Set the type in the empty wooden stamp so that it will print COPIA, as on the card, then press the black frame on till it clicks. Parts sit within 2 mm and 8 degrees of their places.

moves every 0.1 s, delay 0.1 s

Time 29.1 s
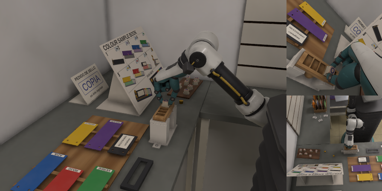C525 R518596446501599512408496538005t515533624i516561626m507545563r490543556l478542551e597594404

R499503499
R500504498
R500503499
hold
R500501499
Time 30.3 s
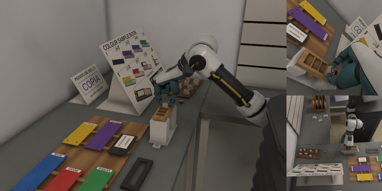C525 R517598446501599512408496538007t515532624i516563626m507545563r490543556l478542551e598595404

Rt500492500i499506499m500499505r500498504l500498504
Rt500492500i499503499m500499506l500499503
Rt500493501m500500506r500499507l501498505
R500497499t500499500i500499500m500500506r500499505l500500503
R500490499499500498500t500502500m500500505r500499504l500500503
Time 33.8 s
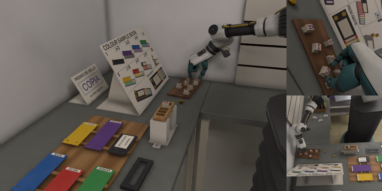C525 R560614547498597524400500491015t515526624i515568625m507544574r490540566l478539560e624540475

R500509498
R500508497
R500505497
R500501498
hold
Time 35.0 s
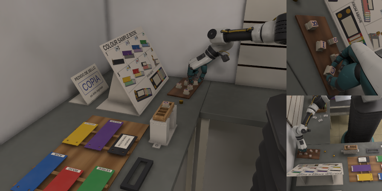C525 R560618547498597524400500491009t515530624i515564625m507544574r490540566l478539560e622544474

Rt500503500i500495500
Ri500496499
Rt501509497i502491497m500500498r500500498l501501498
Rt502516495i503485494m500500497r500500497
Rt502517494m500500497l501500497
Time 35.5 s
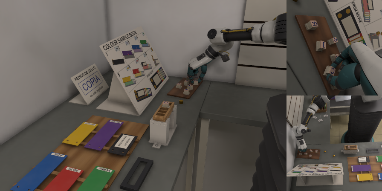C525 R560618547498597524400500491006t515531624i516561625m507544573r490540565l479539559e622544474

R500494497t501517495i502484495m500500497r500500497l501500497
R500487498m500500497r500500497
R493477496t502516495i502484494m500500497r500500497l500500498
R481469493500502500500m500500497r500500497l500500498
R464470487500503500500
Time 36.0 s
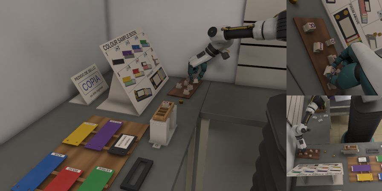C525 R558613546498597524400500491005t515532624i515560625m507544568r490540561l479539555e624539475

R448477481500505500500m500500497r500501497l500501498
R438484472500506500500
R436486465500506500500m500500497l500501498
R444486456501507500500
R455485447501508500500m500501498r499501499l500501499
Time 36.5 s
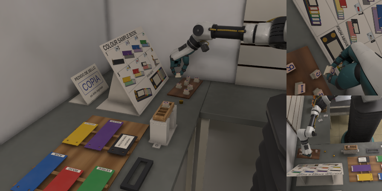C525 R532603534500597523400500500005t515532624i516560625m507544564r490541558l479541552e615553470

R469484440501508500500
R481485435500508500500
R491485431500508500500r500501499l500501499
R497486429500508500500
R502486428500507500500
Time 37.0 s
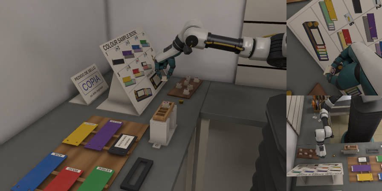C525 R520596503503597524401500514006t515532624i516560625m507545563r490542556l478542551e618563463

R504486429499507500500
R504488433499507500500
R502490440499506499500
R500492445500506499500
R496495450500505499500
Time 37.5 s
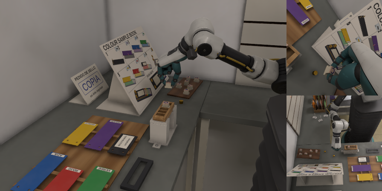C525 R522590470505597523403499526006t515532624i516560625m507545563r490542556l478542551e609585439

R492498453500505499500
R490500460500504498500
R492504471
R495506484500501499500
R498504494
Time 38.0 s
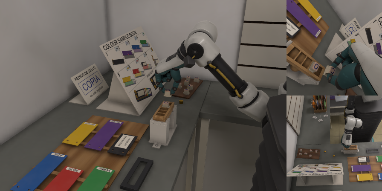C525 R519591451508597523406500533006t515532624i516560625m507545563r490542556l478542551e593593407

R499501498
hold
hold
hold
hold
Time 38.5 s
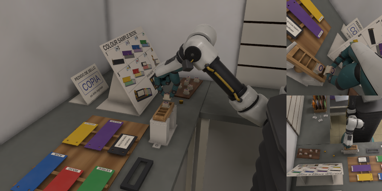C525 R519592451508597523406500534006t515532624i516560625m507545563r490542556l478542551e592593406

hold
R500499499
hold
hold
R500499499
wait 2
R500503499
R501507500501500501500
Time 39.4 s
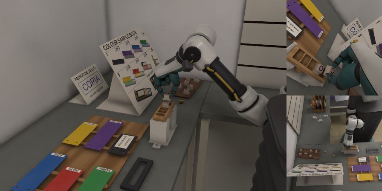C525 R518592451508597523406500533006t515532624i516560625m507545563r490542556l478542551e593593406

R501509500
R501507499
R500505499
R500504498
R500504499
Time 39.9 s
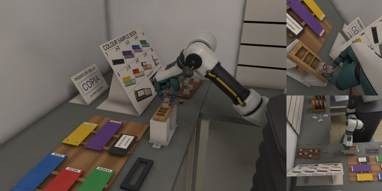C525 R519596451507597523406499533006t515532624i516560625m507545563r490542556l478542551e596594405

R500503499
R500503499
R500503499
hold
hold
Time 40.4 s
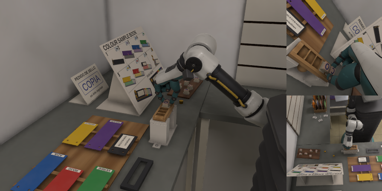C525 R519598451507597524406498533006t515532624i516561625m507545563r490542556l478542551e597594405

hold
Rt501514496i502487496r500501500
Rt501506498i501494498
Rt500499500i500501500r500499500
Rt500497500i500503500r500499500
Rt500495500i500504500
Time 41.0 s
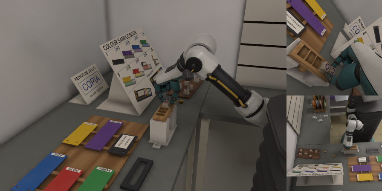C525 R519598451507597524406498533007t515531624i515562625m507545563r490542556l478542551e597594405

Rt500493500i499507500m500498503r500500503l500498503
Rt501492500i500507500m500499504r500499503l500499503
Rt500497501i499508501m499499508r500499507l501498506
Ri500503500l501499503
R499493499500501499500i500499500m499500506
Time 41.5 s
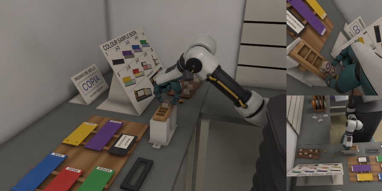C525 R519598451507597523406499533018t515524624i515570625m506543569r490541561l478540555e598594405

R500486500t500501500i500498500m500500502r500500502l500500502
R503482512498508500500m500500502r500500502
R509484528497517501500m500500502r500500502
R515491546496525502500r500500502l500500502
R519501558495530503500
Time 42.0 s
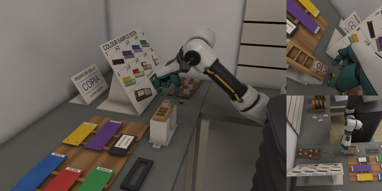C525 R521593458510598519412500548016t515525625i515570625m506543573r490540565l478540558e597592419

R521508563495532504500
R521510563496533505500l501499501
R520511561497533505500
R521511562497533505500
R521511562498533506500
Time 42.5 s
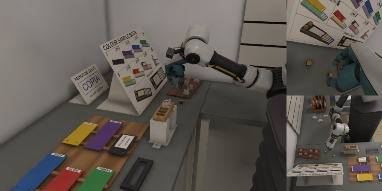C525 R531598490510599505451500587016t515525625i515569625m506543574r490540566l479539560e612578449

R522511563499533506500
R521512562500533507500
R521512561501533507500
R521512561501533506500
R521511560501532505500
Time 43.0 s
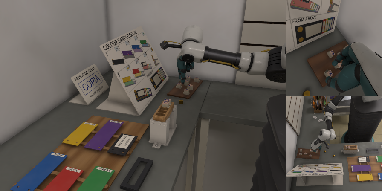C525 R541605522500600500506500600016t515525625i515569625m506543574r490540566l479539560e610569459

R518511554502529503500
R514511545502525501500
R510511531501519500500
R506510517501511499500
R502508506501505499500
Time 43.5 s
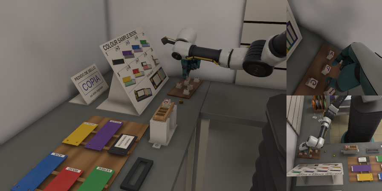C525 R549610546496600501547501588016t515525625i515569625m506543574r490540566l479539560e592564460

R500503500
hold
hold
R500498498500500500500
R500499498
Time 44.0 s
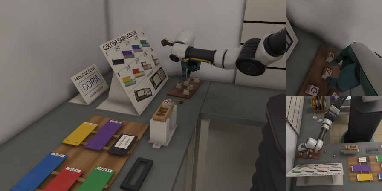C525 R549612547497600502549500587016t515525625i515569625m506543574r490540566l479539560e590564460

R500502499
R501505499
R501507499
R501509498
R501508498
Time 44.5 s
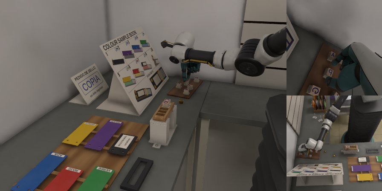C525 R549615547497600502550500587016t515525625i515569625m506543574r490540566l479539560e589565459

R501505498
hold
hold
R500498499
hold
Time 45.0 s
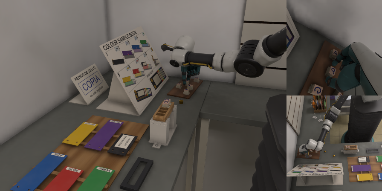C525 R549618547497600502550500587016t515525625i515569625m506543574r490540566l479539560e588565459

hold
R501498498
Rt500506500i500495500
hold
Ri500494500
Rt500505500i500494500
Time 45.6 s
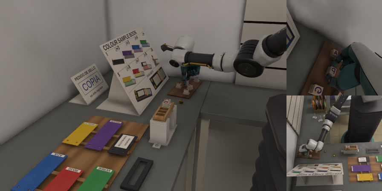C525 R549618547497600502549500587010t515530625i515565626m506543574r490540566l479539560e588565459

Rt500505500i500494500
Rt500503500i500498500
Rt501506498i501493498m500500499r500500499l500500499
Rt501512495i502487495m500500497r500500497l500500497
Rt502517493i503482493l501500497
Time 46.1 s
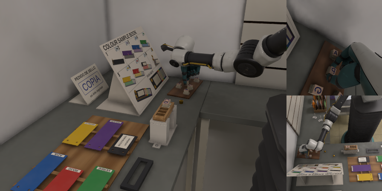C525 R549618547497600502550500587006t515532625i515562626m506543574r490540566l479539559e588565459

Rm500500497r500500497
R501494498t502518494m500500497r500500497l501501497
R501486498m500500497r500500497
R499477494500496500500m500500497r500500497
R496471484500490500500m500500497r500500497l500500498
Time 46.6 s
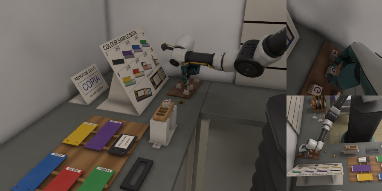C525 R549615547497600502549500587005t515532624i516560625m506544569r490540561l479540555e590565459

R493469474500484500500
R489474462500480500500m500500497r500501497l500500498
R485480451500476500500
R482485442499473500500m500500497l500501499
R479485435499470500500
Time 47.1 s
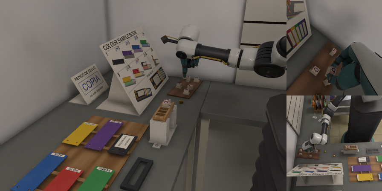C525 R544603530497600502520499598005t515532624i516560625m506544565r491541557l479540552e611567460

R476484430499468500500m500501498r499501499l500501499
R475484428499467500500
R475484428499466500500
R475484427499466500500r500501499l500501499
R475484428499466500500
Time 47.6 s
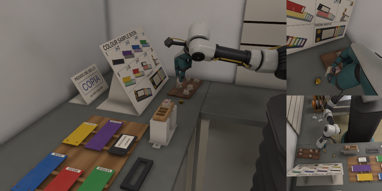C525 R533596496497600500465499594005t515532624i516560625m506545563r490542556l478541551e620571456

R475484427499466500500
R474486428499467500500
R474489427499467500500
R475493430499468500500
R477496437499471500500
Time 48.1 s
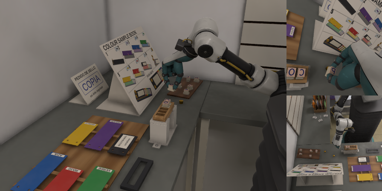C525 R522590460498600498420500560005t515532624i516560625m506545563r490542556l478542551e604589429

R482500450500477500500
R489504468500485500500
R495505484500492500500
R499503494
hold
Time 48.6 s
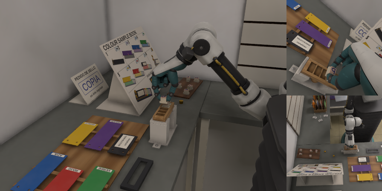C525 R515591442499600497406500534005t515532624i516560625m506545563r490542556l478542551e595593412

hold
hold
R499504497501500501500
R500508497502501502500
R501510498502501502500
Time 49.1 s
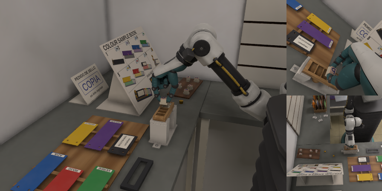C525 R515593441498600498406499534005t515532624i516560625m506545563r490543556l478542551e597594410

R501507499
R500505499
R500504499
R499503499
R500503499
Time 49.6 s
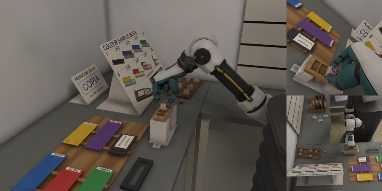C525 R515596441496600499406497534005t515532624i516560625m506545563r490543556l478542551e599594409

R500503498
R500504499
R499502499
hold
hold
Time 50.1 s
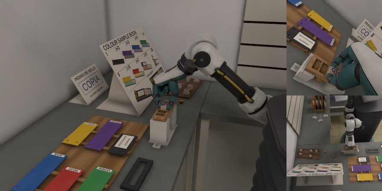C525 R515598441496600499406497534005t515532624i516560625m506545563r490543556l478542551e600594408

Rt501509498i501492498
Rt501500500i500499500
Rt500498500i500502500
Rt500496500i500504500
Rt500493500i500506499m500500502r500499502l500499501
Rt500492501i500506500m500497504r500498506l501498505
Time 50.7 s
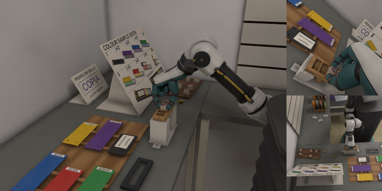C525 R515598441496600499406497534009t515530624i515564625m506545563r490542556l478542551e600594408

Rt500492501i500504500m500499507r500499505l500499504
Rt500497500m500500506r500499503l501498504
R500495499500500499500t500499500m500500506r500500502l500499504
R500488499498500498500t500501500m500500505r500500502
R502483508498506498500t500501500m500500502r500500502l500500503
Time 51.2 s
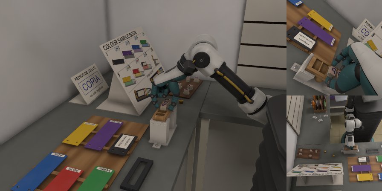C525 R515597441497600499406498534018t515523624i515569625m506543571r490541562l478539557e599594409

R508482523499518499500m500501502r500500502
R513487540500529500500t500501500r500500502
R516494553500536500500r500500502
R517502561500540500500r500500502
R516507563500541500500
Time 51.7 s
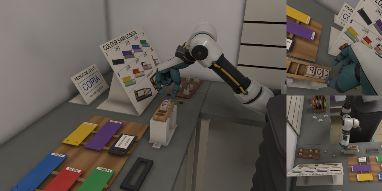C525 R520592459497600497428500569017t515525624i515569625m506544574r490541565l478539559e602590427

R515510562501541500500
R514512562501541500500
R515514562501542500500
R517514561500542499500
R520514560500541499500
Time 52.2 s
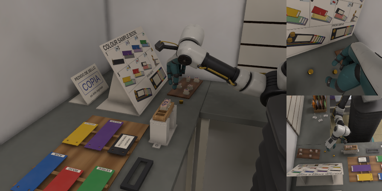C525 R528599491496600499491500600017t515525624i515569625m506544574r490541566l478539559e601582442

R523514559501541500500
R528515557501541500500
R533514554501541499500
R535513549501538499500
R535513541500534500500
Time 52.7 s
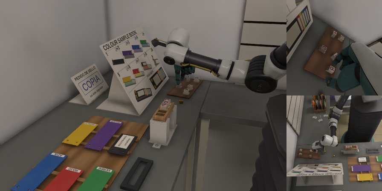C525 R541606521497600502558500581017t515525624i515569625m506544574r490541566l478539559e592572453

R528512529500526500500
R518511515500516500500
R508508505501508499500
hold
R501500498
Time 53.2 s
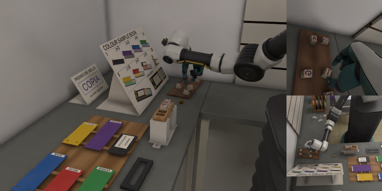C525 R551612532498600503581500558017t515525624i515569625m506544574r490541566l478539559e587568456

hold
hold
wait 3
R500497499
hold
hold
